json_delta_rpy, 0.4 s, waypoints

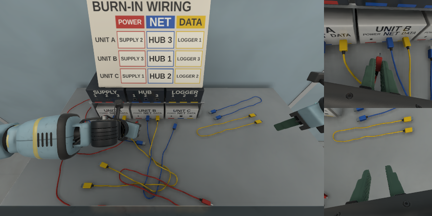R 410 -383 196, 29 10 -95, 34 -94 0, 30. L 503 118 63, 64 -21 -74, -31 -95 1, 11. Base. Head 0 48. Camera 165 0 546, 67 0 -74, 0 -100 0

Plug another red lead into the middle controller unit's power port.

{"right": {"position": {"x": 0.0, "y": -0.2, "z": 0.1}, "rotation": {"roll": 0.1, "pitch": 0.0, "yaw": 0.0}}, "left": {"position": {"x": 23.0, "y": -7.5, "z": -26.2}, "rotation": {"roll": 0.4, "pitch": 0.0, "yaw": 15.7}, "grip": 0.00}, "base": {"forward": 0.2, "left": 0.0, "turn_left": 0.0}}
